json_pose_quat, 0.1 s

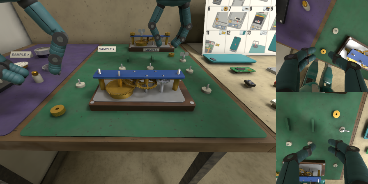R 561 -88 78, 0 0 -100, 9 -100 0, 32, tips 0 -25 145, 12 24 147, -12 24 147. L 360 167 83, 0 0 -100, 40 -92 0, 32, tips 0 25 145, 12 -24 147, -12 -24 147. Base. Head 0 37. Camera 188 0 165, 80 0 -60, 0 -100 0
{"right": {"position": [0.561, -0.088, 0.078], "rotation": [0.001, -0.999, -0.044, 0.002], "gripper": 0.032, "thumb": [0.000, -0.025, 0.145], "index": [0.012, 0.024, 0.147], "middle": [-0.012, 0.024, 0.147]}, "left": {"position": [0.360, 0.167, 0.083], "rotation": [0.002, 0.979, 0.204, -0.002], "gripper": 0.032, "thumb": [0.000, 0.025, 0.145], "index": [0.012, -0.024, 0.147], "middle": [-0.012, -0.024, 0.147]}, "base": [0.000, 0.000, 0.000], "head": [0.002, 0.645]}

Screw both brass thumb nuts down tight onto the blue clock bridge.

{"right": {"position": [0.591, -0.103, 0.072], "rotation": [0.000, -0.981, -0.195, -0.002], "gripper": 0.031, "index": [0.012, 0.023, 0.146], "middle": [-0.012, 0.023, 0.146]}, "left": {"position": [0.350, 0.158, 0.070], "rotation": [0.001, 0.941, 0.338, -0.006], "middle": [-0.012, -0.024, 0.146]}}
